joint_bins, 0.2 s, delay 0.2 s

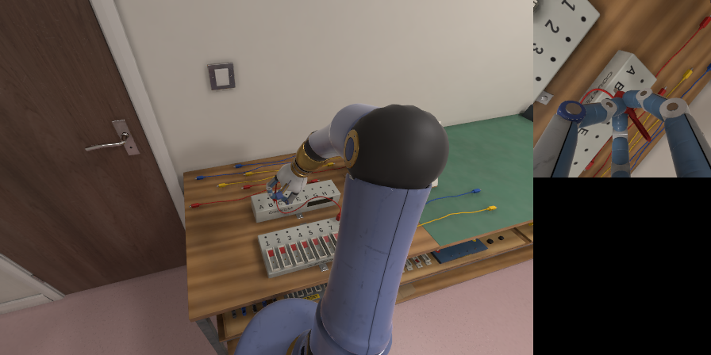R joints 26 17 10 115 30 43 -52, 503 -36 937, 26 32 -91, 92 19 33, 2, tips 0 -3 142, 11 3 145, -11 3 144. Torso joints 480. Base. Head -15 44. Camera 19 129 1509, 70 -19 -69, -26 -97 0

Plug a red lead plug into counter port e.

150 139 137 117 140 129 66 26 128 128 128 128 128 128 128 128 128 128 128 128 128 128 128
